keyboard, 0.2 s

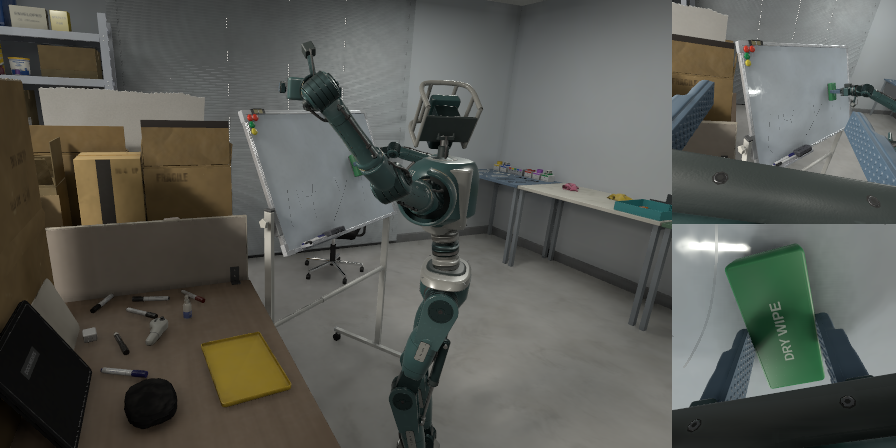R 129 313 2160, -74 41 54, -59 -1 -81, 51. L -72 -16 1103, -19 -3 98, 98 4 19, 110. Base. Camera 809, 1 28 96, 100 -4 0

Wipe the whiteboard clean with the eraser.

R> d15 f4 w19 x10
